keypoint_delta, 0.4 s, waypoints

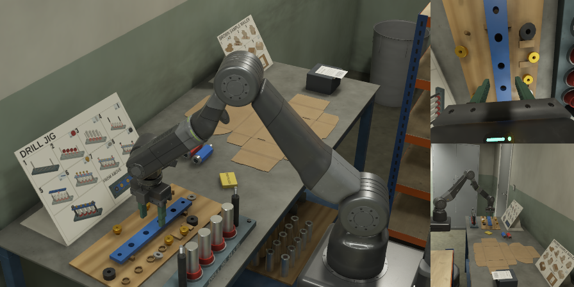R -178 1082 1350, 0 100 0, 82 0 -57, 56. Base. Camera 1147, 0 53 85, 100 0 0

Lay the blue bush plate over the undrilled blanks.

R500535499 B500500500
